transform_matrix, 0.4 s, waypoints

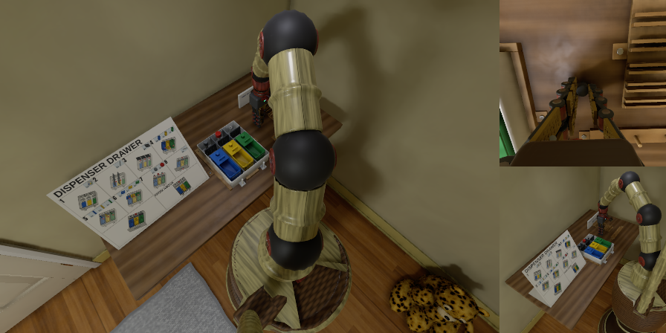R 530 -362 28, -1 1 -100, 1 -100 -1, 17. Base. Camera 27 143 860, 36 -32 -87, -66 -75 0
matrix: 1.000 0.013 -0.008 0.530 0.013 -1.000 0.005 -0.362 -0.008 -0.005 -1.000 0.028; gripper: 0.017
base: 0.000 0.000 0.000

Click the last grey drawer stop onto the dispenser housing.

matrix: 0.996 0.012 0.088 0.546 0.012 -1.000 0.004 -0.301 0.088 -0.003 -0.996 0.100; gripper: 0.000
